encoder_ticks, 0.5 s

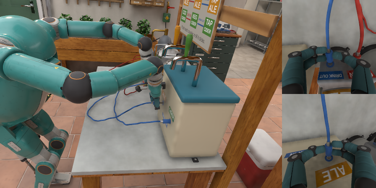R joints 97 51 -62 73 91 -74 -54, 649 -125 883, 17 32 -93, -11 95 30, 11, tips 0 -15 129, 12 13 130, -12 13 130. L joints 109 39 -76 70 83 -82 -38, 637 67 883, 19 1 -98, 6 100 2, 10, tips 0 15 129, 12 -12 130, -12 -12 130. Torso joints 411. Base. Camera 505 -872 1359, 8 87 -49, 100 -5 8
3146,2633,1342,2878,3085,1210,1437,11,0,-15,129,12,13,130,-12,13,130,3289,2489,1181,2845,2990,1113,1616,10,0,15,129,12,-12,130,-12,-12,130,411,0,0,2048

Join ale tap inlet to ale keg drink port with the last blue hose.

3171,2566,1343,2732,3089,1198,1358,0,0,-4,123,12,2,123,-12,3,126,3295,2432,1187,2697,2993,1120,1524,0,0,4,122,12,-2,124,-12,-1,124,411,-1,0,2048
